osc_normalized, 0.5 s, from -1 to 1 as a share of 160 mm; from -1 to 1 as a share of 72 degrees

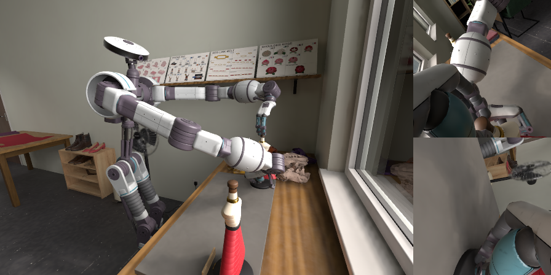R 764 -92 853, 22 63 -74, -94 34 1, 0, tips 19 49 152, 26 65 155, 9 55 85. L 795 -55 1138, 1 -1 -100, 35 94 -1, 17, tips 22 -38 152, 33 -76 154, 8 -76 154. Base. Camera 639 -1113 1378, -14 96 -25, 99 14 -4

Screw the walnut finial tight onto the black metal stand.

[0.000, 0.000, 0.000, 0.000, 0.000, 0.000, 1.00, 0.000, 0.000, 0.000, 0.000, 0.000, 0.000, 0.000, 0.000, 0.000, 0.002, -0.005, 0.005, -0.005, -0.003, -0.312, 0.95, -0.006, 0.006, 0.000, 0.000, 0.000, 0.000, 0.000, 0.000, 0.000, 0.000, 0.002, 0.000]
